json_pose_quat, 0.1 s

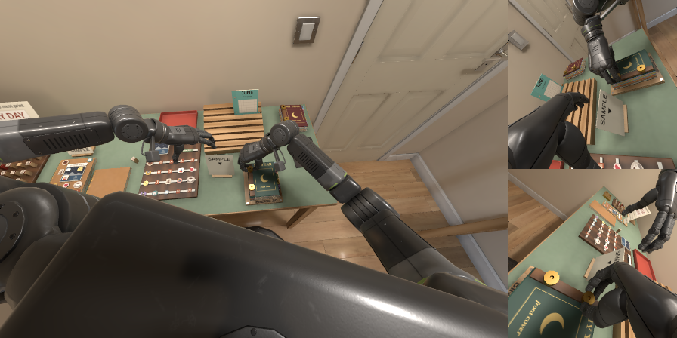R 356 126 77, 1 0 -100, -29 96 0, 15, tips 19 33 124, 24 65 125, 5 60 124, -10 41 58, -22 41 52. L 308 315 162, 0 0 -100, -73 68 0, 96, tips 15 23 117, 21 -117 118, 4 -118 119, -13 -118 115, -28 -115 94. Base. Head 17 62. Camera 53 22 669, 45 14 -88, 29 -96 0
{"right": {"position": [0.356, 0.126, 0.077], "rotation": [0.004, -0.148, 0.989, 0.001], "gripper": 0.015, "thumb": [0.019, 0.033, 0.124], "index": [0.024, 0.065, 0.125], "middle": [0.005, 0.060, 0.124], "ring": [-0.010, 0.041, 0.058], "little": [-0.022, 0.041, 0.052]}, "left": {"position": [0.308, 0.315, 0.162], "rotation": [0.000, 0.399, -0.917, 0.000], "gripper": 0.096, "thumb": [0.015, 0.023, 0.117], "index": [0.021, -0.117, 0.118], "middle": [0.004, -0.118, 0.119], "ring": [-0.013, -0.118, 0.115], "little": [-0.028, -0.115, 0.094]}, "base": [0.000, 0.000, 0.000], "head": [0.295, 1.080]}

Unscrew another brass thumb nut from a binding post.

{"right": {"position": [0.356, 0.125, 0.077], "rotation": [-0.001, -0.292, 0.956, 0.000], "gripper": 0.000, "thumb": [0.015, 0.051, 0.117], "index": [0.022, 0.053, 0.121], "middle": [0.006, 0.055, 0.122], "ring": [-0.010, 0.041, 0.057], "little": [-0.021, 0.041, 0.052]}, "left": {"index": [0.021, -0.117, 0.117], "middle": [0.004, -0.118, 0.118]}}
